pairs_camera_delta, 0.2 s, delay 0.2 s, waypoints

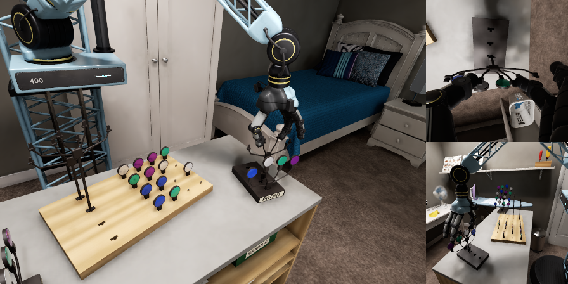R 187 -15 782, 3 83 56, 90 -26 35, 62, tips 0 -44 176, 30 95 176, 0 41 178, -30 94 176. Base. Camera 573, 9 -86 -51

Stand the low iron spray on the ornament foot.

position x=-2 y=+3 z=+0 rotation rx=+0.0 ry=+0.0 rz=-0.1 grip=-14 thumb thumb_x=+0 thumb_y=+23 thumb_z=-5 index index_x=+0 index_y=+0 index_z=+0 middle middle_x=+0 middle_y=-33 middle_z=-9 | base forward=+0 left=+0 turn_left=+0.0
